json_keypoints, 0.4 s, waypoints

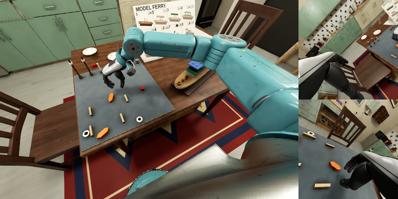R 580 -44 74, 0 0 -100, 53 85 0, 30, tips 15 24 125, 24 70 126, 7 70 125. L 417 380 400, 0 0 -100, -100 0 0, 96, tips 15 12 123, 21 -106 124, 4 -106 125. Base. Head -26 54. Camera 203 -32 439, 52 -25 -81, -43 -90 0
{"right": {"points": [580.0, -43.0, 194.2, 566.9, -64.8, 74.3, 593.7, -22.4, 74.1], "thumb": [15.0, 24.5, 124.6], "index": [23.9, 69.7, 125.9], "middle": [6.8, 69.7, 125.4]}, "left": {"points": [417.7, 379.8, 519.5, 359.5, 379.8, 399.6, 475.5, 380.0, 399.4], "thumb": [15.2, 12.0, 123.1], "index": [21.2, -105.7, 124.2], "middle": [4.1, -106.2, 125.3]}, "base": [0.0, 0.0, 0.000], "head": [-0.448, 0.949]}

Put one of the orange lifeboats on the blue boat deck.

{"right": {"points": [567.6, 2.6, 170.8, 556.7, -19.9, 50.8, 579.4, 24.6, 50.8], "thumb": [15.1, 24.2, 124.6], "index": [23.9, 69.8, 125.9], "middle": [6.8, 69.7, 125.3]}, "left": {"points": [416.5, 379.7, 520.4, 358.5, 379.7, 400.4, 474.5, 379.8, 400.4]}, "base": [0.1, 0.2, 0.000], "head": [-0.446, 0.950]}
